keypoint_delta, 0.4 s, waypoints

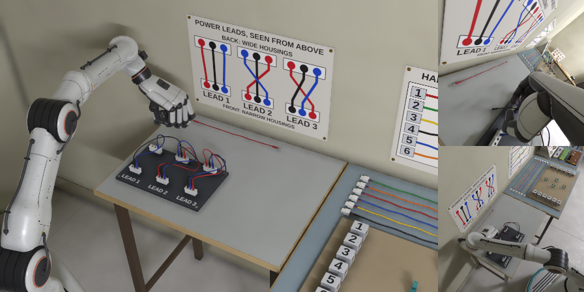R -216 1148 1476, -4 99 -12, 97 0 -26, 4, tips 24 48 155, 25 86 157, 9 61 105, -14 57 93, -30 55 85. Base. Camera 2030, -4 64 77, 100 6 0

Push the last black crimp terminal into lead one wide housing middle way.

R512509497505501499497500501t500500500i500499500m501501499r500500500l500500499 B501500500
